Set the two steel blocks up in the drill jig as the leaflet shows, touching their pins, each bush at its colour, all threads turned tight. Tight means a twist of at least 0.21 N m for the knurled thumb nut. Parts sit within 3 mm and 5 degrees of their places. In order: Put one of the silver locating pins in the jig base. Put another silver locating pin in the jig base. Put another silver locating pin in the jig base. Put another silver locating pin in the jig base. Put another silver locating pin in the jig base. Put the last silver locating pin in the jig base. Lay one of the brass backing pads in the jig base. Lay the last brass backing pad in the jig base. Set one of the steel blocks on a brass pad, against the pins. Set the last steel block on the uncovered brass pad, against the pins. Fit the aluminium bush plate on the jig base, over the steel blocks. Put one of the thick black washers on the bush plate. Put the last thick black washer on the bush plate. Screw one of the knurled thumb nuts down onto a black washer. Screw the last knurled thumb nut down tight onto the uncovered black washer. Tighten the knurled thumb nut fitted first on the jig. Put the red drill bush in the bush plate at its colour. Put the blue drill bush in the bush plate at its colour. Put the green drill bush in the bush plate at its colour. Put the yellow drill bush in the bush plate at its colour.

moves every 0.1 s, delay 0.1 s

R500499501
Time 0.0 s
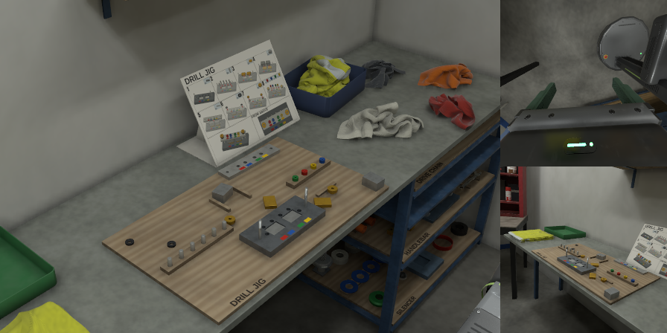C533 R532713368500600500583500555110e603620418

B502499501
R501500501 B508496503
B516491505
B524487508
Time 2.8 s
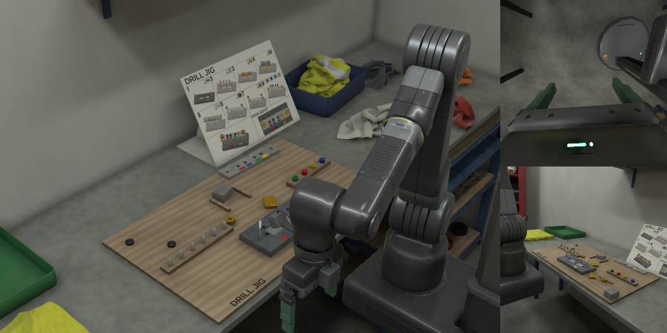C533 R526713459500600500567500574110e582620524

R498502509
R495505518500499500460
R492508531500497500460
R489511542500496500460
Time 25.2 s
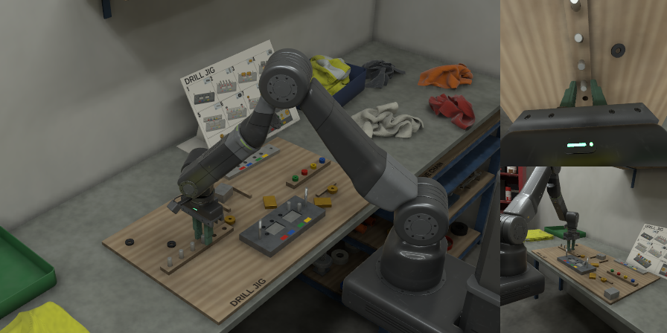C533 R468782590500600500425500566026e518650563

hold
hold
hold
R501498500
R501492500
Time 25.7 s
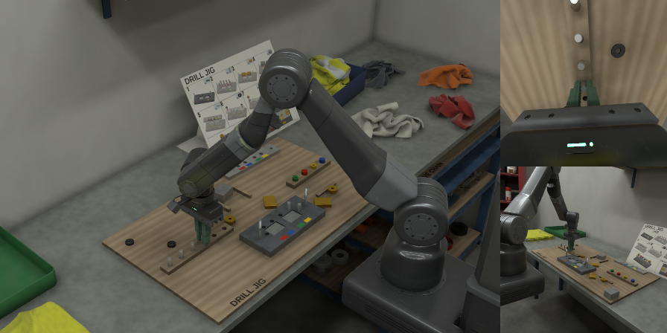C533 R468782590500600500425500566010e519650563

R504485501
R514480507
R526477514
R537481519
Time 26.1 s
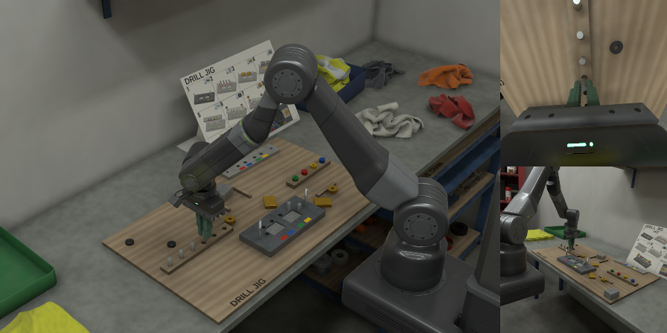C533 R472775592500600500425500566010e525644564

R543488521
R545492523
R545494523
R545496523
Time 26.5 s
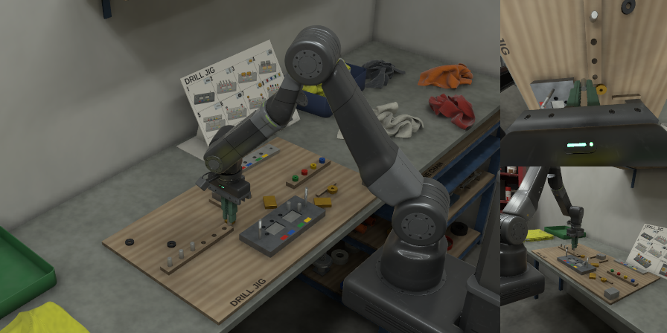C533 R490770601500600500425500566011e536637569

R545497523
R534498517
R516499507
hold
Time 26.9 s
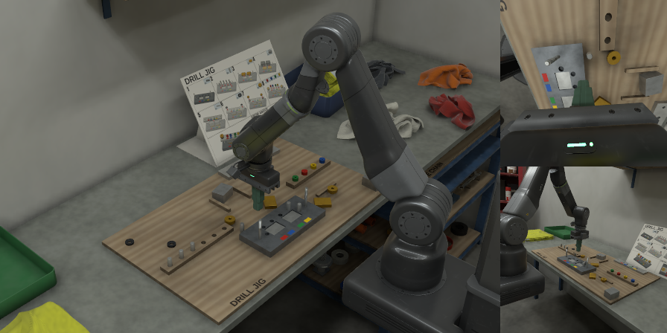C533 R506769609500600499425500566000e542634573

hold
R497499497500508500500
R493499495500517500526
R490500494500528500500
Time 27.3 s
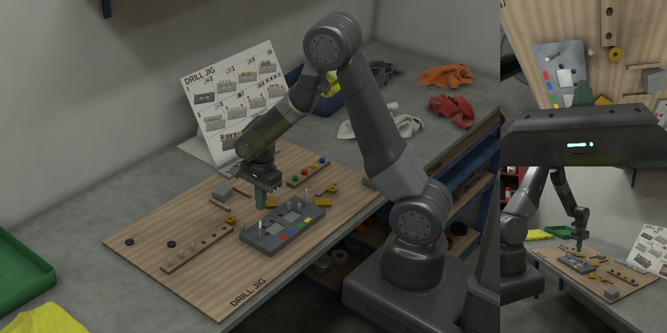C533 R505769609500600500431500573000e542634573

R489500494500537500500
R490499494500541500500
R490499494500542500500
R489500493500543500500
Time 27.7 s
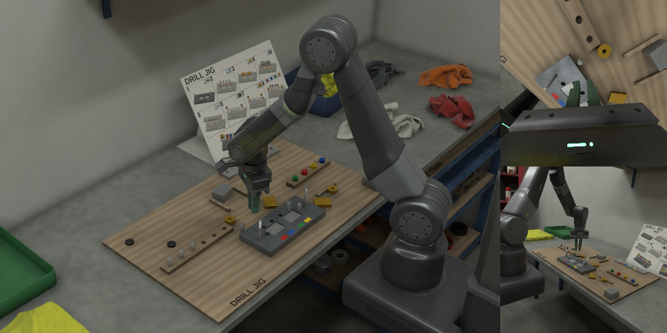C533 R501769607500600500472500596023e540635572

R489501494500543500500
R490502494500543500500
R491503494500541501500
R494506496500532501500
